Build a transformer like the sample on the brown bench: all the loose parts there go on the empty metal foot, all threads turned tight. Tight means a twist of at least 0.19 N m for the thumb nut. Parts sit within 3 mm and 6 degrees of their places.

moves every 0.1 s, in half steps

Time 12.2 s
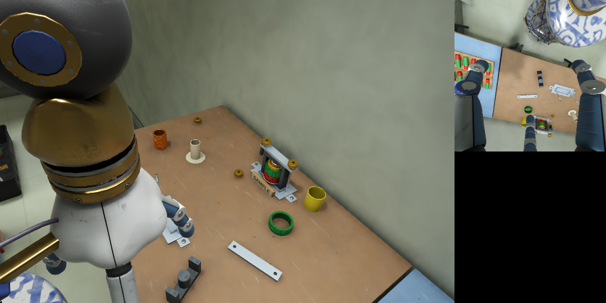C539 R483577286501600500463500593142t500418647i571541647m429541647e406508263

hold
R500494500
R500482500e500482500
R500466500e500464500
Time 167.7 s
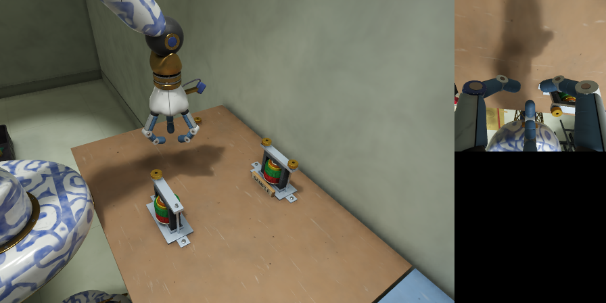C539 R475615397500600500527501404035t500474632i522513633m478513633e425499358

R518522603502422499500
R516522604500422500500e543542549
R515522602502422499500e542544547
R517520601503424501500
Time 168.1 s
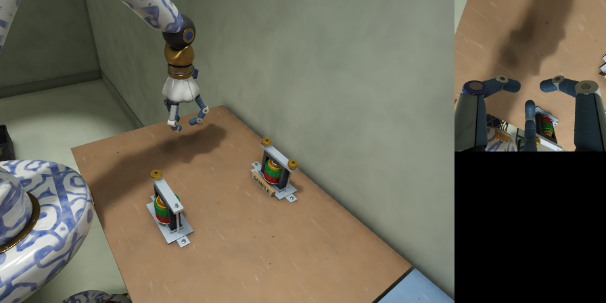C539 R478619419500600500575500434035t500474632i522513633m478513633e434507370

R517520601503424501500
R518522603502422499500
R517524601502422499500
R515524602502422499500
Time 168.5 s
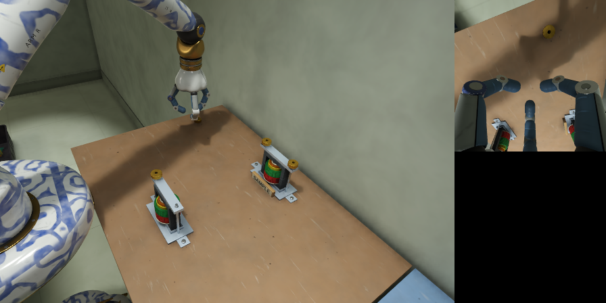C539 R482624441499600499599500485035t500474632i522513633m478513633e442521381

R517528601502422499500
R516532598502424499500
R513540580502434499500
R509544556502446499500
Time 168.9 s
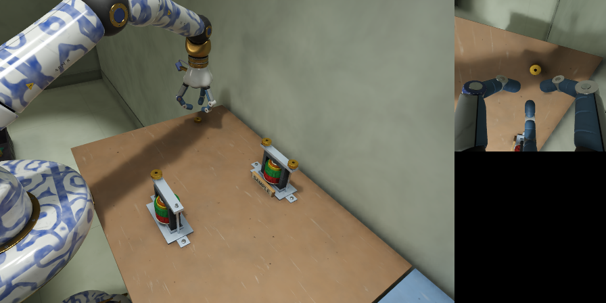C539 R485631459500600499593501536036t500474632i522513633m478513633e447541392

R505544530502468499500
R503540510
R501530502
R500522500502500499500
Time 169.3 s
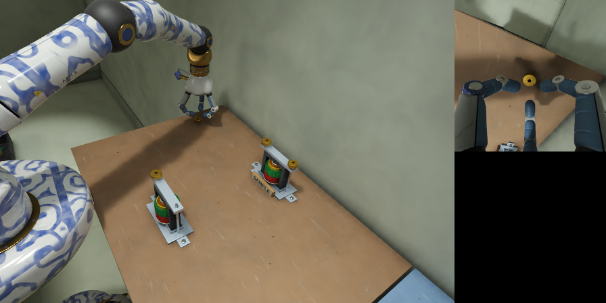C539 R486638462500600500590500544036t500474632i522513633m478513633e449550395

R500514500
hold
R502502499
R500500500
hold
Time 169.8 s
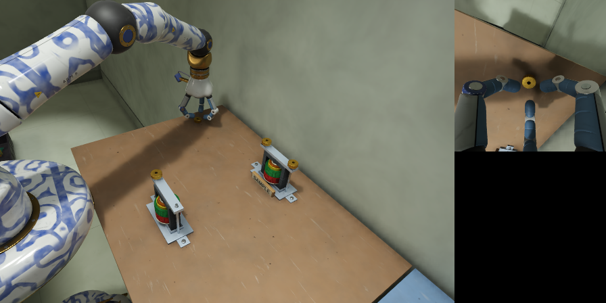C539 R486640462500600500590500544036t500474632i522513633m478513633e449550395

hold
hold
R498502501
R494504500
R494510500
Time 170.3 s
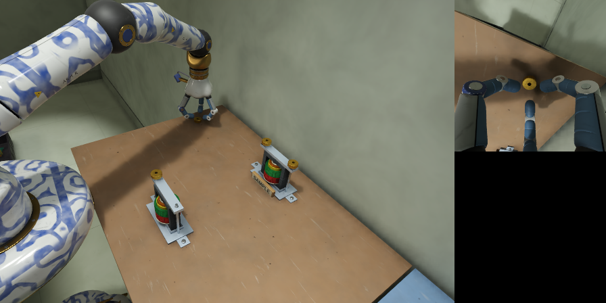C539 R485640462500600500590500544036t500474632i522513633m478513633e449550395

R494512502
R498518501
R499522498
R499520498
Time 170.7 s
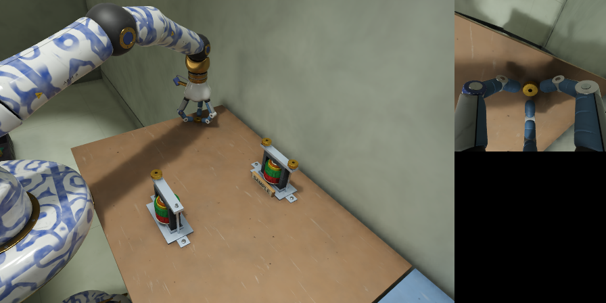C539 R484644462500600500590500544036t500474632i522513633m478513633e449552395

R500512500
R500506500
hold
hold
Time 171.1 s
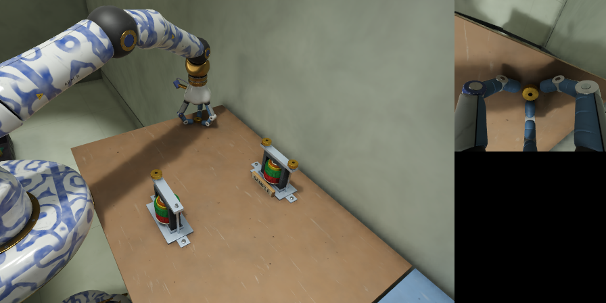C539 R484646462500600500590500544036t500474632i522513633m478513633e449553396

hold
Rt500506500i496498500m505498500
hold
Ri496498500m505498500
Rt500503500i496498500m505497500
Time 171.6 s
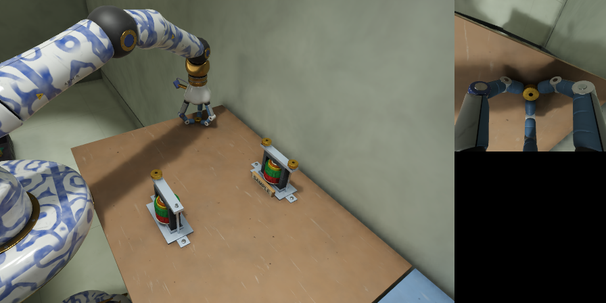C539 R484646462500600500590500544026t500480633i519511633m482511633e449553396

Ri496498500m504497500
Rt500498500i500500499m504497500
Rt500500499i498498498m502499498
Rt500504497i493496496m506497495
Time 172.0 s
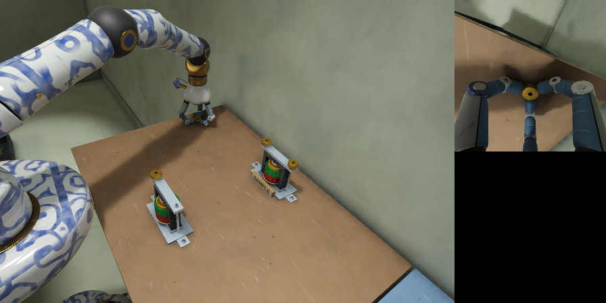C539 R484646462500600500590500544024t500479633i518510632m485509633e449553396

Rt500506497i492495496m507497495
Ri493496496m506497496
hold
Ri493496496
hold
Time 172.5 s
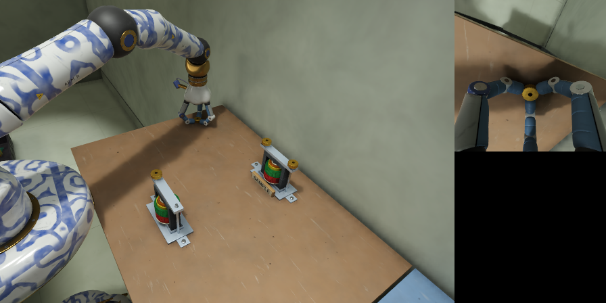C539 R484646462500600500590500544021t500480632i517509632m486508632e449553396

Rt500505497m506496496
hold
R500494500i492495495
R500488500t500505497
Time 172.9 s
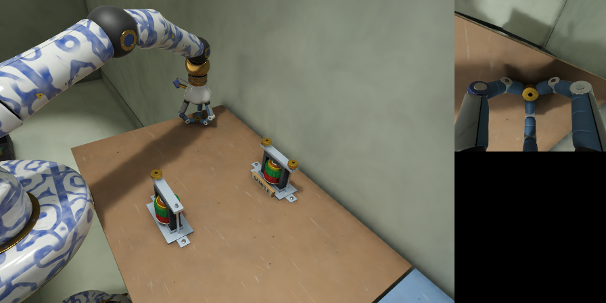C539 R484645462500600500590500544021t500481632i517509632m486508632e449553396

R500476494500494500500m507496496
R501464483500482500500t500506497
R501456462501468502500
R499456437501454502500i491495495
